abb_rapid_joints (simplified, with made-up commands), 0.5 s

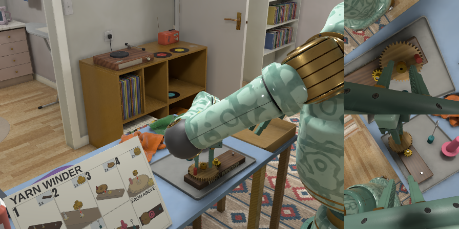R joints 69 49 -99 130 -153 54 10, 352 -59 160, 22 53 -82, 93 -38 0, 27. L joints 58 25 -79 92 -158 102 167, 434 108 67, 0 0 -100, 72 69 0, 34. Torso joints 307. Camera -172 878 712, 63 -65 -43, -72 -69 -1
T_ROB_R: MoveAbsJ [69.2,49.0,-98.7,130.0,-152.8,54.3,9.9], v10, fine, tool0;
T_ROB_R: g_MoveTo 27.1;
T_ROB_L: MoveAbsJ [57.8,25.1,-78.9,92.4,-158.5,102.3,167.4], v10, fine, tool0;
T_ROB_L: g_MoveTo 33.6;
Set_torso [307.5];

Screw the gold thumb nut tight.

T_ROB_L: MoveAbsJ [58.0,25.0,-79.1,92.1,-158.3,102.5,167.1], v10, fine, tool0;
T_ROB_L: g_MoveTo 18.6;
